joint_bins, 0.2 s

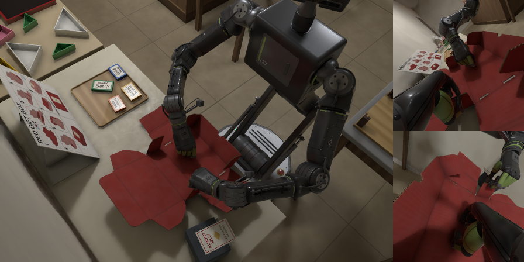R joints 39 26 -47 95 64 -71 -30, 461 -39 -5, 2 2 -100, 26 97 2, 9, tips 17 30 103, 18 65 104, 6 43 70, -10 41 62, -21 39 56. L joints 50 29 -38 76 88 -78 -66, 543 121 70, 13 -17 -98, 1 99 -17, 0, tips 16 -37 106, 19 -50 108, 7 -44 72, -10 -40 63, -21 -39 57. Torso joints 415. Base. Camera 881 418 1171, -37 -37 -85, -76 65 5

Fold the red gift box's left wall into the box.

128 128 128 128 128 128 128 33 128 128 128 128 128 128 128 128 128 128 128 128 128 128 128 114 138 131 155 124 137 133 0 128 126 127 128 129 128 128 128 127 128 128 127 128 127 126 128 128 128 128
